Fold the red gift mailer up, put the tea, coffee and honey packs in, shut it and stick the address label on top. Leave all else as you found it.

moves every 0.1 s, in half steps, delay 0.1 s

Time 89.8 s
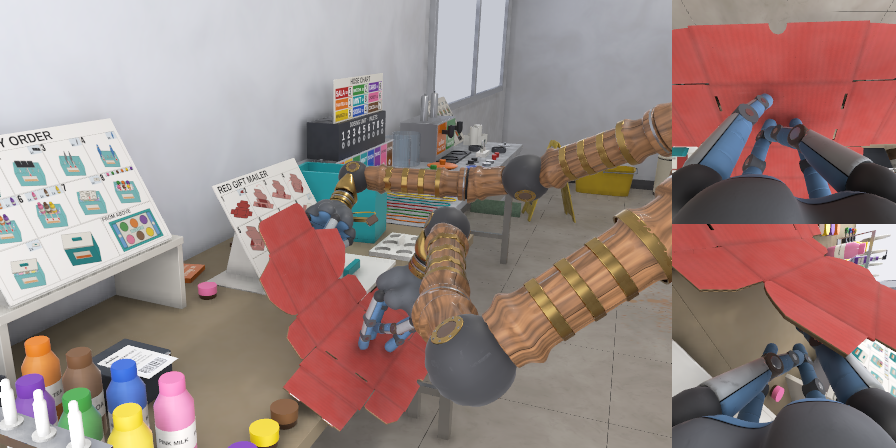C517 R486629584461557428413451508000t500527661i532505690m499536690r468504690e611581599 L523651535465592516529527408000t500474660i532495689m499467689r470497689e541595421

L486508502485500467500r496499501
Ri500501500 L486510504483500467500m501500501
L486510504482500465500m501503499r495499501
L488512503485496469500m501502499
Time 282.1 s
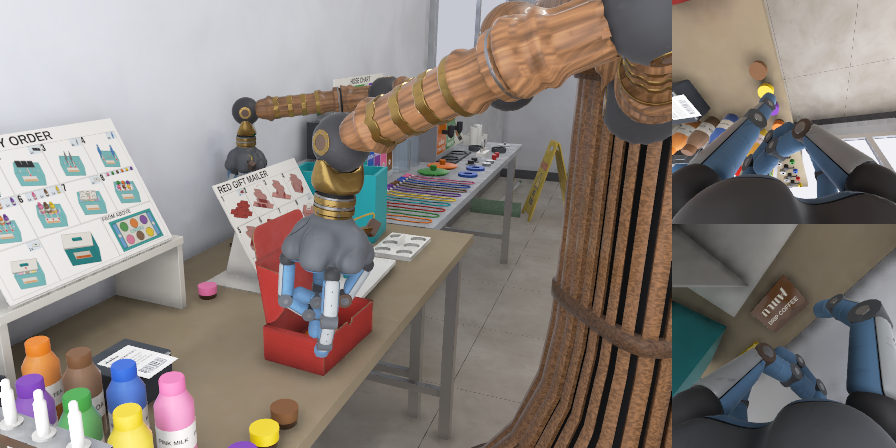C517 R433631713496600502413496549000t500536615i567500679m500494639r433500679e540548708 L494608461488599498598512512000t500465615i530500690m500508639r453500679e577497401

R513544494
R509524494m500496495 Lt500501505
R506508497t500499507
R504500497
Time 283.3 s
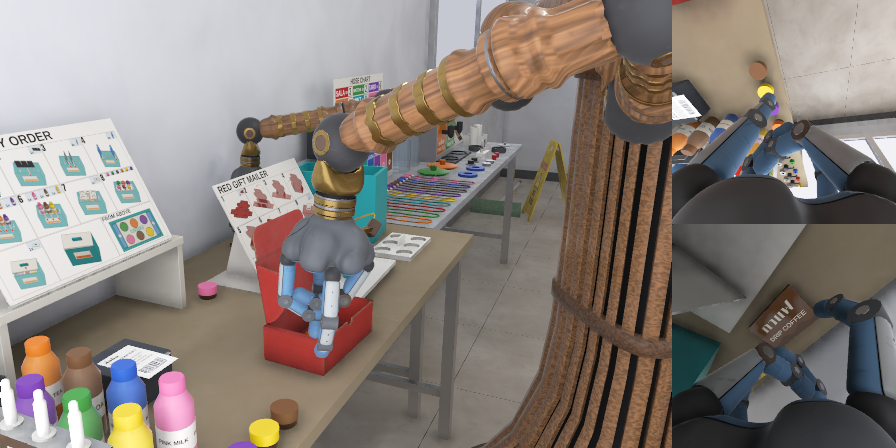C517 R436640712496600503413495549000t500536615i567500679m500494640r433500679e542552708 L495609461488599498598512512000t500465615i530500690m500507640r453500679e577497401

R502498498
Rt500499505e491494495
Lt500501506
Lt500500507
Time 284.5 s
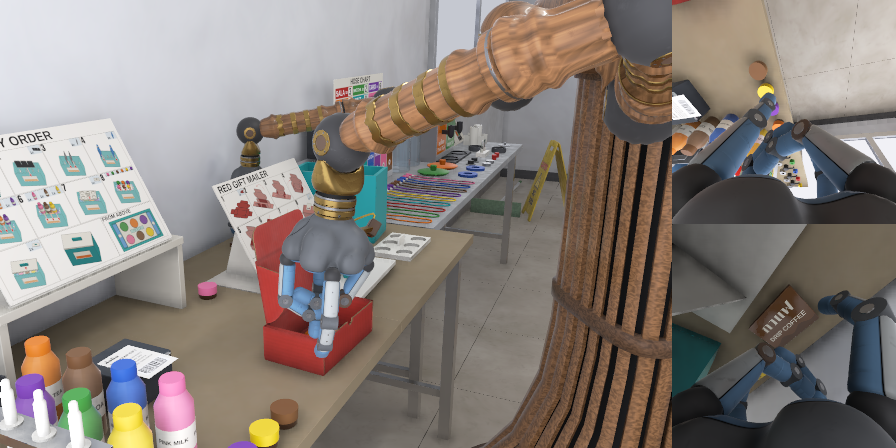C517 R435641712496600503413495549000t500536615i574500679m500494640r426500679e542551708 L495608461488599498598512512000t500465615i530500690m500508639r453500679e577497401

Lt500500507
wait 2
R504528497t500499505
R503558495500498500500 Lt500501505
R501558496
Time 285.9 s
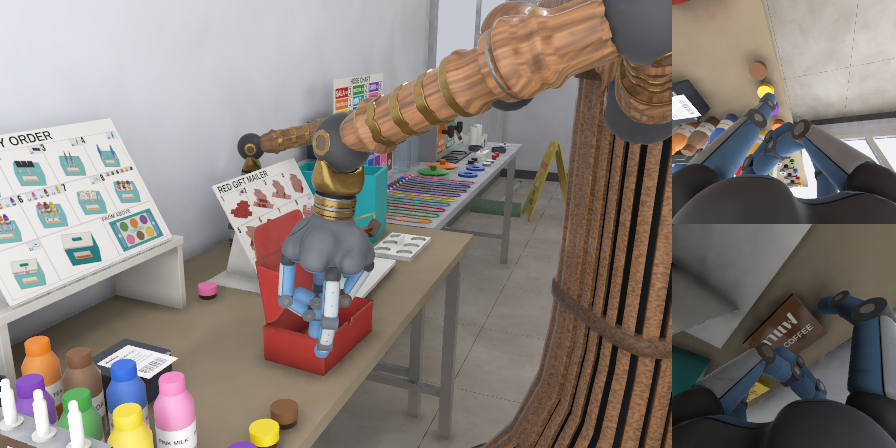C517 R436652711496600502412495548000t500536615i571500679m500494640r429500679e541558705 L495608461488599498598512512000t500465615i530500690m500507639r453500679e577497401

Ri494500500r506500500
Ri494500500r506500500
Ri494500500r505500500
Rt500499505i495500500r505500500 Lt500501506
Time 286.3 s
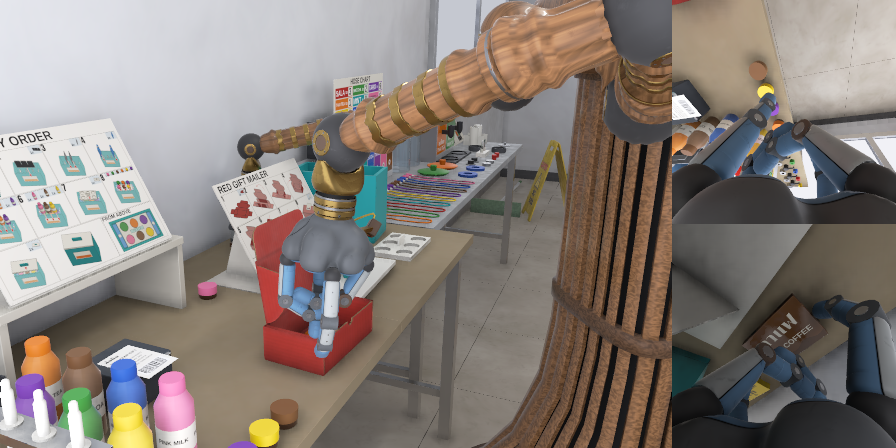C517 R436652711496600502412495548000t500536615i563500679m500494639r436500679e541558705 L495608461488599498598512512000t500465615i530500690m500507639r453500679e577497401

Ri495500500r505500500 Lt500500507
Ri495500500
Rt500499507
Rr504500500
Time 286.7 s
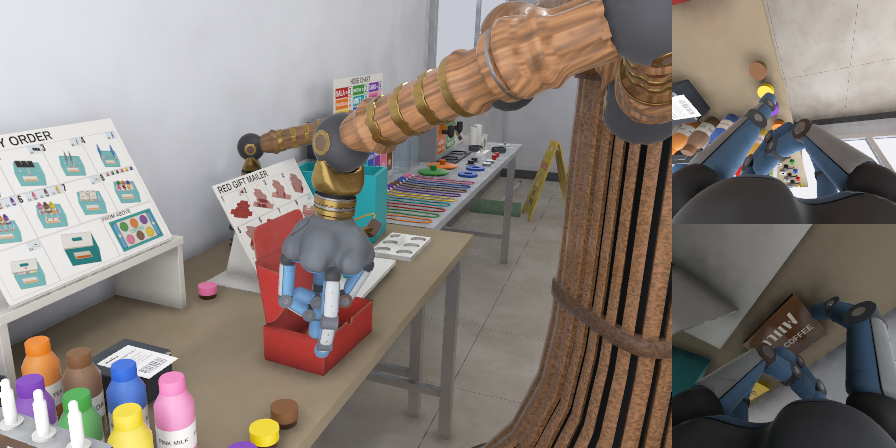C517 R436652711496600502412495548000t500536615i562500680m500494640r437500680e541558705 L495608461488599498598512512000t500465615i530500690m500507639r453500679e577497401

Lt500501505
hold
Rt500498505i506500500r497500501
Rt500499505i508500501r492500500
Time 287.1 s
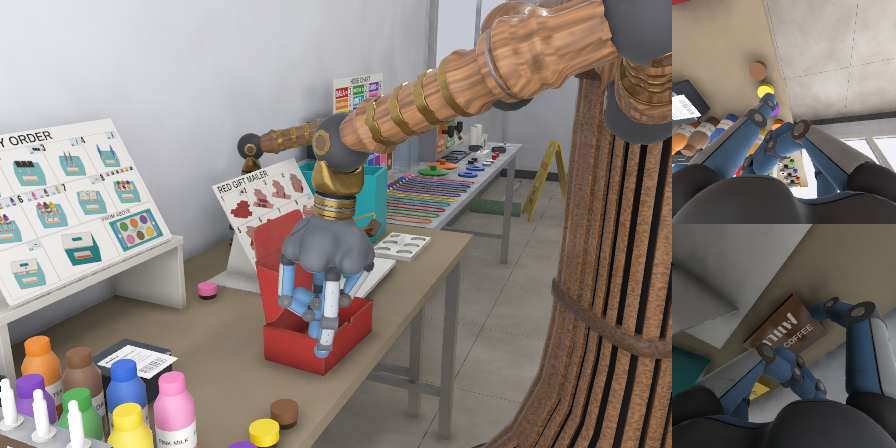C517 R436652711496600502412495548000t500536615i562500680m500494639r437500680e541558705 L495608461488599498598512512000t500465615i530500690m500507639r453500679e577497401

Ri508500501 Lt500501506
Rt500499507i506500500 Lt500500507
Ri502500499r498500499
Rr500500499
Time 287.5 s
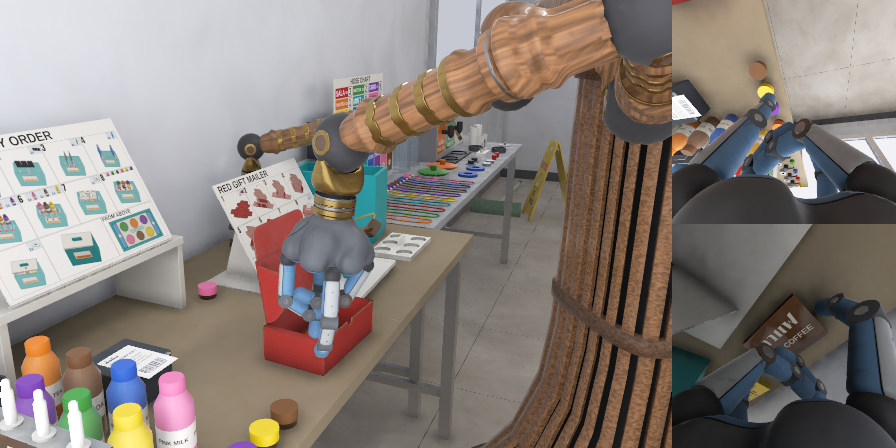C517 R436652711496600502412495548000t500536615i570500681m500494640r430500680e541558705 L495608461488599498598512512000t500465615i530500690m500508639r453500679e577497401

hold
Rt500499505i499500499 Lt500501505
hold
hold
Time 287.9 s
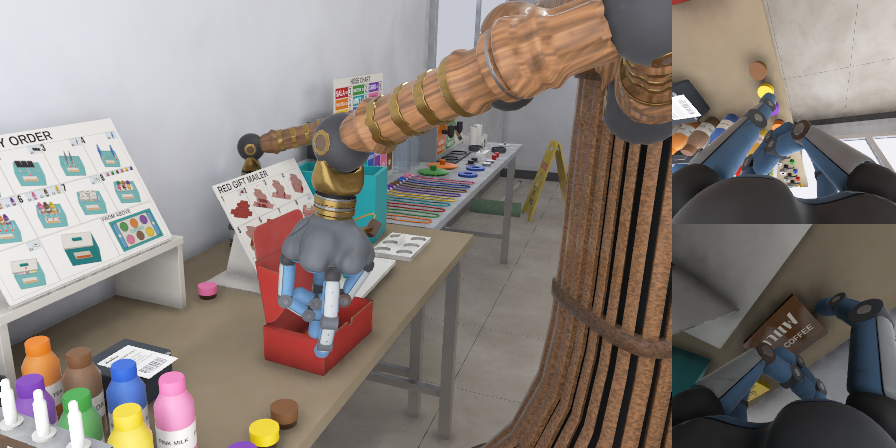C517 R436652711496600502412495548000t500536615i570500679m500494639r430500679e541558705 L495608461488599498598512512000t500465615i530500690m500507639r453500679e577497401

R502500500t500499507
R502504500 Lt500501506
Lt500500507
hold
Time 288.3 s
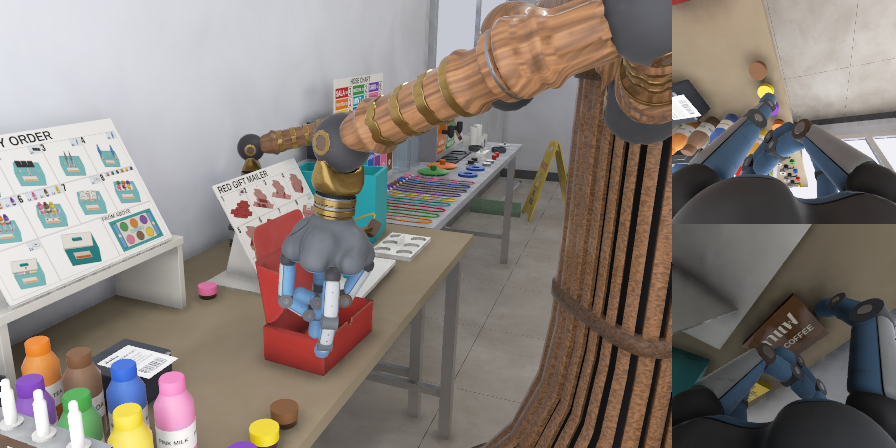C517 R436653711496600502412495548000t500536615i569500679m500494640r430500679e541558705 L495608461488599498598512512000t500465615i530500690m500508639r453500679e577497401

Rt500498505
Rt500499505
Rt500499505i493500500r507500500 Lt500501505
Rt500499507i495500500r506500500
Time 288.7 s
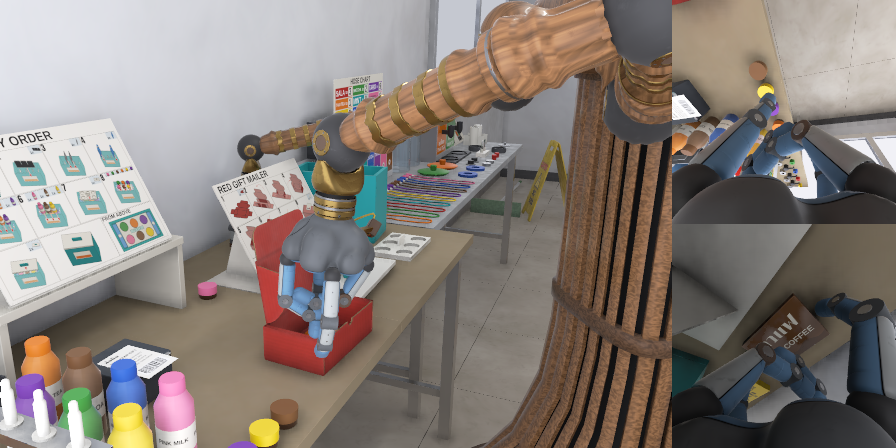C517 R436653711496600502412495548000t500536615i569500679m500494640r430500679e541558705 L495608461488599498598512512000t500465615i530500690m500507639r453500679e577497401

Ri495500500
Ri495500501r505500501
Rr505500501 Lt500501506
Rt500499505i495500501 Lt500500507
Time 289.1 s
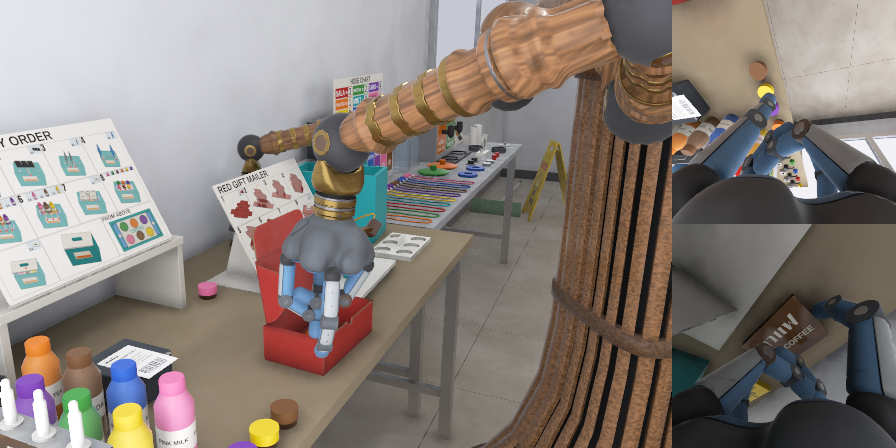C517 R436653711496600502412495548000t500536615i563500680m500494639r436500680e541558705 L495608461488599498598512512000t500465615i530500690m500508639r453500679e577497401

Ri494499500r507500500
hold
Rt500499507
Ri494500499 Lt500501505
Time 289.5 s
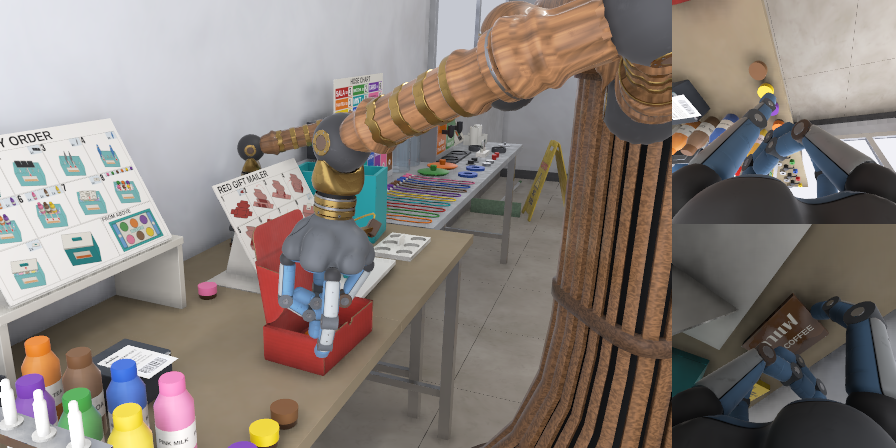C517 R436653711496600502412495548000t500536615i563500680m500494640r437500680e541558705 L495608461488599498598512512000t500465615i530500690m500507639r453500679e577497401

hold
hold
R502458498e495474505
R500418498e498454512 Lt500501506
R496392503e498446512 Lt500500507
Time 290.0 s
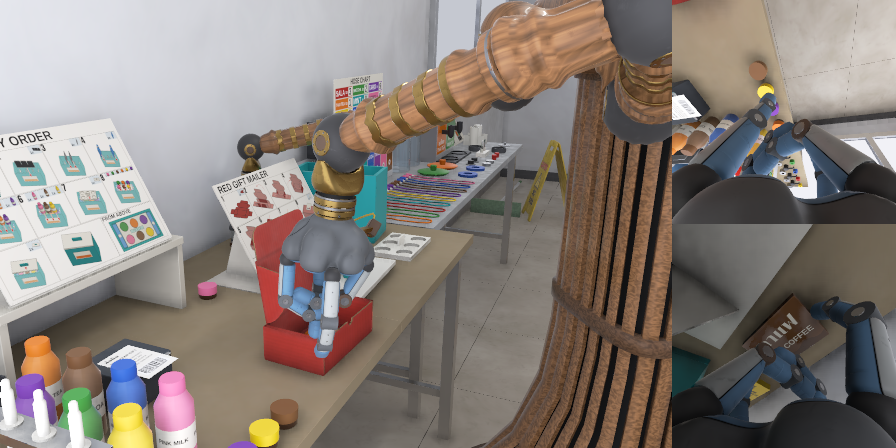C517 R435648711496600503412495548000t500536615i562500680m500494639r437500680e541553707 L494609461488599498598512512000t500465615i530500690m500508639r453500679e577497401

R496388503e491448507
R494386501500498500500e493444505
R496388501e490444504
R500388500500496498500e494446501 Lt500501505
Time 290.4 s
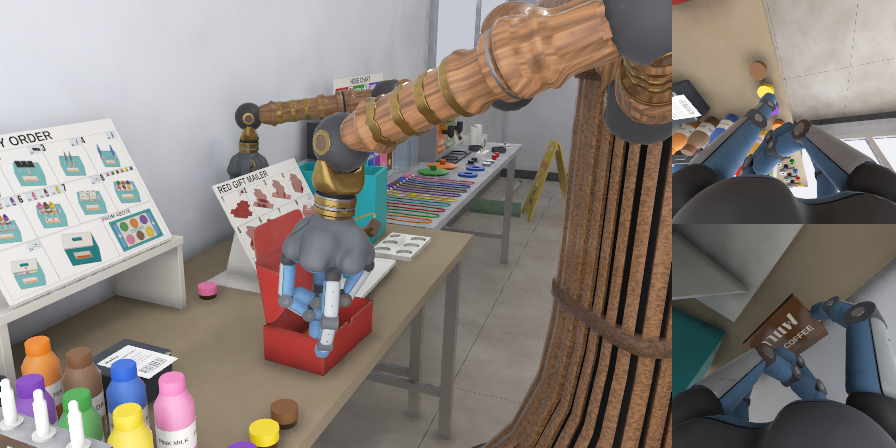C517 R434624712495600503412494547000t500536615i562500680m500494640r437500680e542541710 L495608461488599498598512512000t500465615i530500690m500507639r453500679e577497401

R502388500e492442499
R504388497500496500500e492444499
R506388497500496500500e493444497
R511388494500496500500e498446498 Lt500501506
